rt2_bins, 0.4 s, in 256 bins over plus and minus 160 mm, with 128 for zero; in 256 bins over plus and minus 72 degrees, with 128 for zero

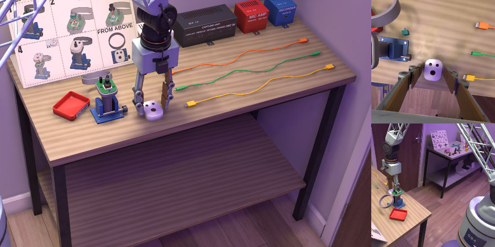R 280 -675 39, 0 0 -100, 0 -100 0, 72. Base. Camera -1044 -53 1342, 63 -36 -69, -43 -90 7

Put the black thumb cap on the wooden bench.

0 128 128 188 128 128 128 165 128 128 128
